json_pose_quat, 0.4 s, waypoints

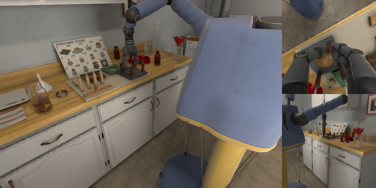R 620 -73 1013, 0 1 -100, 72 69 1, 11, tips 0 -18 176, 15 16 178, -15 16 177. Base. Camera -36 776 1426, 48 -71 -52, -84 -54 -2
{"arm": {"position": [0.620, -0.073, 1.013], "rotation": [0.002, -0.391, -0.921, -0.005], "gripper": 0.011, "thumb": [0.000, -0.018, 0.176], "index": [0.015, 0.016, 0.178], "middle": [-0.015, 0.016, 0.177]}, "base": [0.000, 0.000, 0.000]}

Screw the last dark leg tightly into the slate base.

{"arm": {"position": [0.621, -0.074, 1.014], "rotation": [0.000, -0.358, -0.934, -0.002], "gripper": 0.016, "thumb": [0.000, -0.021, 0.176], "index": [0.015, 0.019, 0.178], "middle": [-0.015, 0.019, 0.177]}}
